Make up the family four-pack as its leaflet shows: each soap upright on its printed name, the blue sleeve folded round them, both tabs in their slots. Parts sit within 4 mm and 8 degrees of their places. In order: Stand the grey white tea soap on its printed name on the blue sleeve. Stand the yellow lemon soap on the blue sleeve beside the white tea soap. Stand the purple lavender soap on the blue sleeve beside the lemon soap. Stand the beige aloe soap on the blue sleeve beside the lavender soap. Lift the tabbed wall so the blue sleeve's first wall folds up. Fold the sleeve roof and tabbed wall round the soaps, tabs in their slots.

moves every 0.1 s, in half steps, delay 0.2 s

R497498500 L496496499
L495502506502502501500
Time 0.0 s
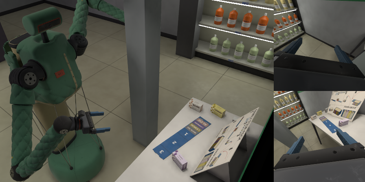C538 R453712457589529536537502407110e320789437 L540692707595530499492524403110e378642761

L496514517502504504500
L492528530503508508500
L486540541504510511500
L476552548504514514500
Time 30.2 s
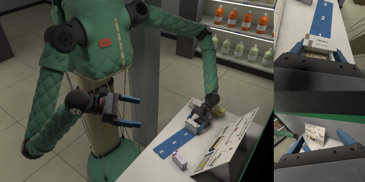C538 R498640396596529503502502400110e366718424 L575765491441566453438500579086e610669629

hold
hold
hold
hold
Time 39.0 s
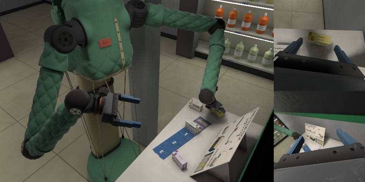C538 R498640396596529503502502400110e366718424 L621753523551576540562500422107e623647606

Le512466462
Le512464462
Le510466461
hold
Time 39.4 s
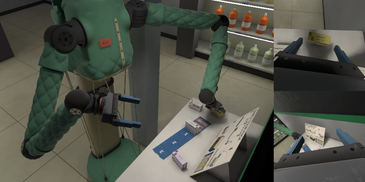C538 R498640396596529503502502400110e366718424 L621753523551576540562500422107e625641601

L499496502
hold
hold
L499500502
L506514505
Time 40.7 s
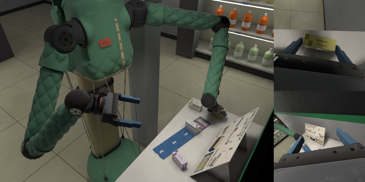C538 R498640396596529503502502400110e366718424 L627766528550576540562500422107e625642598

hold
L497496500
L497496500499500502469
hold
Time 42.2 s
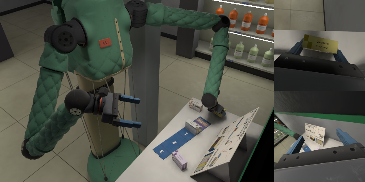C538 R498640396596529503502502400110e366718424 L626762527550577540563500423089e625639600

L478468492501466498500
L480484493500462500500
L478490494500462500500
L479490497500462500500
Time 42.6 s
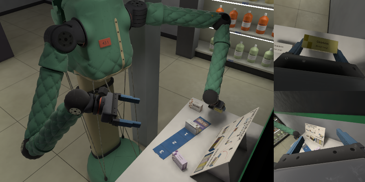C538 R498640396596529503502502400110e366718424 L621752525541577550578500437089e626638598

L480488496500462500500
L478490494500460500500
L478492494500460500500e500510476
L478492494500462500500
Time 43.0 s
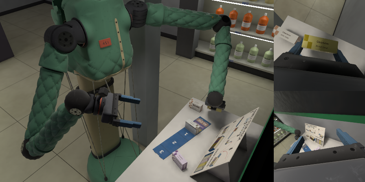C538 R498640396596529503502502400110e366718424 L618751524525577559592500461089e625641596

L481490491500464500500
L480492493500462500500
L480492493500462500500
L478492494500464500500
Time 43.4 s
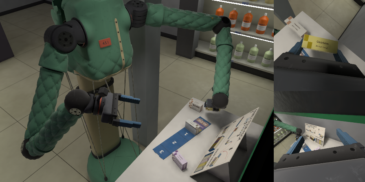C538 R498640396596529503502502400110e366718424 L613750522508577564599500488089e625642595

L480492493500462500500
L478492492500460500500
L478494492500462500500
L479496490500462500500e498510496
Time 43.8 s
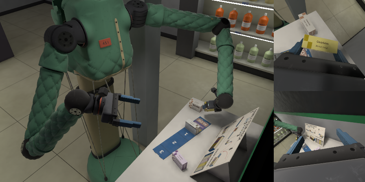C538 R498640396596529503502502400110e366718424 L610749521492577564599500512089e625644595

L481494489500462500500e500504494
L478494489500462500500
L478494489499462502500
L479496490499462502500
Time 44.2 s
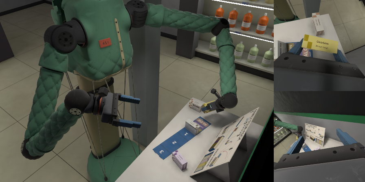C538 R498640396596529503502502400110e366718424 L605749518473576558590499543089e624645598

L481494489500462500500
L481496489500462500500
L481494489500464500500
L487496494500478500500
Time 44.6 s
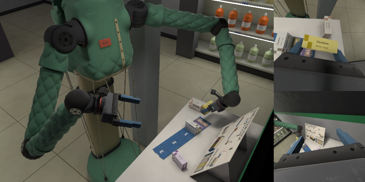C538 R498640396596529503502502400110e366718424 L601748516458576549575500566089e624646602

hold
hold
hold
L491496495500484500500
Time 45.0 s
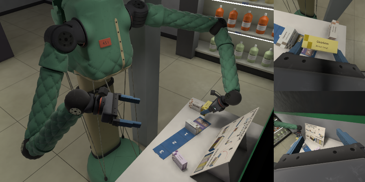C538 R498640396596529503502502400110e366718424 L600748514452577542566500575089e623647604

L484496488500468500500e499502504
L481496489500462500500
L482496487500462500500
L482498487498462499500
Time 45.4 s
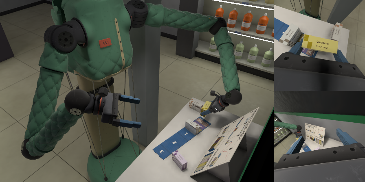C538 R498640396596529503502502400110e366718424 L598748513446576535554500584089e623647605

L482498487500462500500
L483498486500462500500
L483496486499462502500
L482498487499462502500
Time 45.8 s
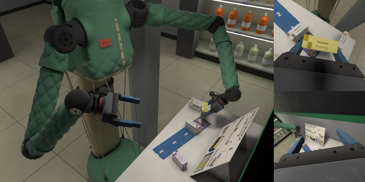C538 R498640396596529503502502400110e366718424 L594748509438577517526499597089e622647612

L485498487500460500500e497498516
L485498484498462499500
L485498484498462499500
L485500487500462500500
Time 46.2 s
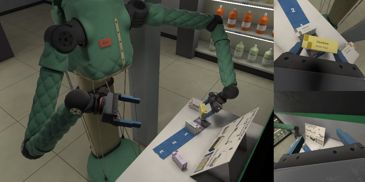C538 R498640396596529503502502400110e366718424 L591749506436577499498500600089e621646619

L485500487500462500500
L486500485500462500500
L488498487498462499500
L486500488498466499500
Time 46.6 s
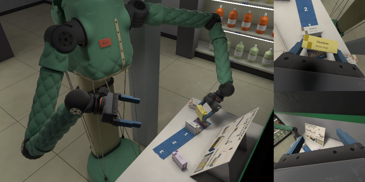C538 R498640396596529503502502400110e366718424 L589749503439577481470499595089e619646625

L488500489500468500500
L489500488500470500500
L492498491500474500500
L491498492500478500500
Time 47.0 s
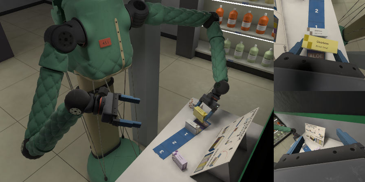C538 R498640396596529503502502400110e366718424 L587750500445577467448500586089e618646629

L494498495500484500500e503496497
L494498498498492499500
hold
hold
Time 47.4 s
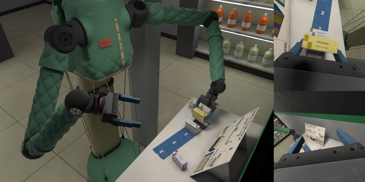C538 R498640396596529503502502400110e366718424 L586750499449577461438500579089e617644630

hold
hold
L493516496
L488536492
L482548490
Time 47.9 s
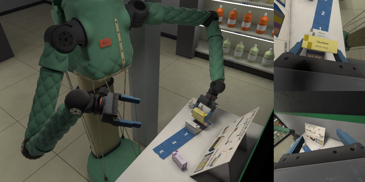C538 R498640396596529503502502400110e366718424 L586752499450577460438500579089e617645630

L482548490500498500500
L485544490
L488534492
L490526496
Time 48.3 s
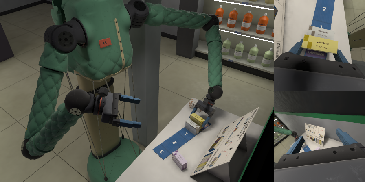C538 R498640396596529503502502400110e366718424 L583762497449576460438500578089e618651625

L494516498
L496506499
L497500500500500500515
L497498500500500500500
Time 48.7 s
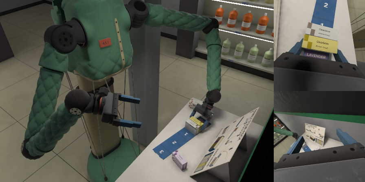C538 R498640396596529503502502400110e366718424 L582767496450577460438500578089e617654623

hold
hold
hold
hold
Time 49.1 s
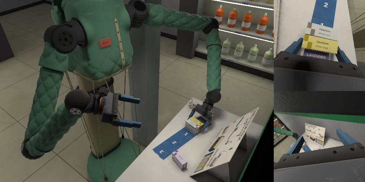C538 R498640396596529503502502400110e366718424 L582767496449577460438500578104e617654623

L500476503500502500500
L503452505500504500500e506476502
L508428507
L506416502501502498503
L490422478503502497500
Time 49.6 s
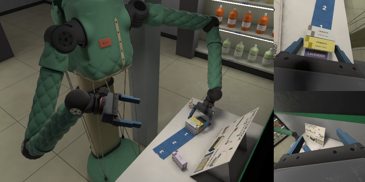C538 R498640396596529503502502400110e366718424 L583758497449576461439500579104e618649625

L471434445502504494505
L456454419504506493500
L448474410507506492500e524510396
L447490409507506492500
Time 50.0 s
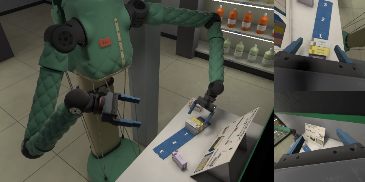C538 R498640396596529503502502400110e366718424 L578745487451579464441501581109e620646619

L447494409505506491500
L447500409505506491500
L447504409505506491500e504520374
L450512411505506491500e498518371
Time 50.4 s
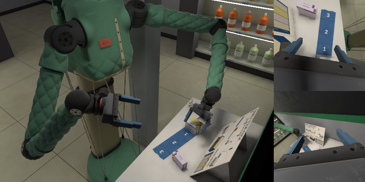C538 R498640396596529503502502400110e366718424 L568745467454583470445500584109e624649597

L448516410505506491500e491522370
L452522415505504491500e484524378
L456520422505504491500e481522388
L463520433504504493500e479520402
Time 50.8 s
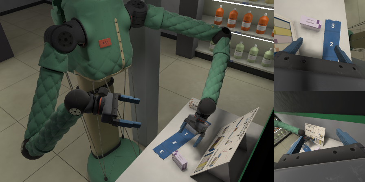C538 R498640396596529503502502400110e366718424 L557749449458587475448499586109e622653572

L466518444502502494500e479520418
L473516455501502496500e480518432
L481512467501502496500
L489506482
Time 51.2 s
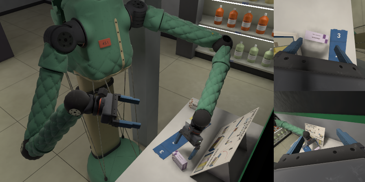C538 R497640396596529503502502400110e366718424 L550753435461589478450499587109e618656555

hold
hold
hold
hold
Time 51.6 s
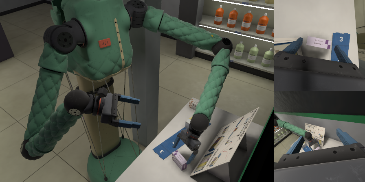C538 R497640396596529503502502400110e366718424 L549754433462590479451500587109e617657552

hold
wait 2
L502498504
hold
hold
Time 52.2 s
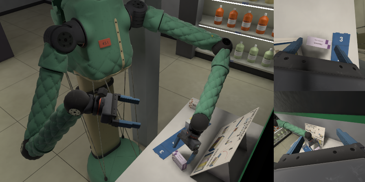C538 R497640396596529503502502400110e366718424 L549754433462590479451500587109e617657552

hold
hold
L493520499
L486542495
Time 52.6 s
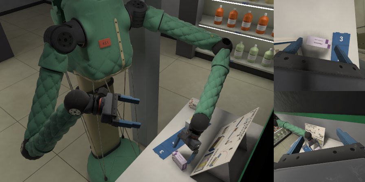C538 R497640396596529503502502400110e366718424 L549754433462590479451500587109e617657552

L480552493
L482548493498500499500e480532472
L486538495e484522476
L490526496
